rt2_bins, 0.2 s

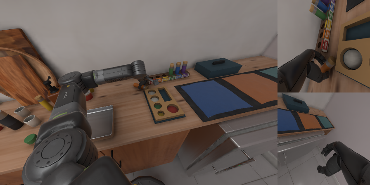R 470 -329 221, 0 0 -100, 100 -9 0, 42, tips 15 18 124, 23 75 126, 7 75 125, -10 40 66, -22 39 60. L 496 429 21, -7 37 -93, -98 -21 0, 28, tips 15 -25 124, 24 -68 125, 6 -67 125, -10 -41 66, -22 -39 59. Base. Head 43 36. Camera 123 60 416, 51 56 -65, 68 -73 -9

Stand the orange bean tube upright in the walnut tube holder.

0 128 128 128 128 128 128 144 128 128 128 128 128 128 128 128 128 128 128 128 128 128 128 128 128 128 128 128 128 222 128 131 128 128 130 128 128 127 128 128 128 128 128 128 128 128 128 128 128 128
